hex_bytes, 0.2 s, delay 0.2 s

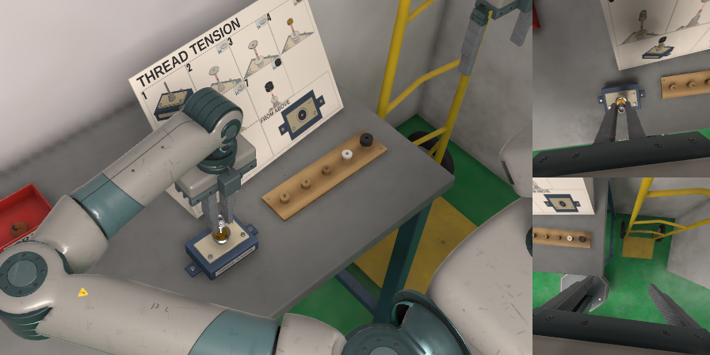R 421 857 963, 0 100 0, 81 0 59, 128. L -72 996 684, 0 100 0, 77 0 64, 19. Base. Camera 1097, 1 79 62, 100 -1 0

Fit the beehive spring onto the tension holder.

8008008008008008000007FC8098478037F87FFBBC800800800
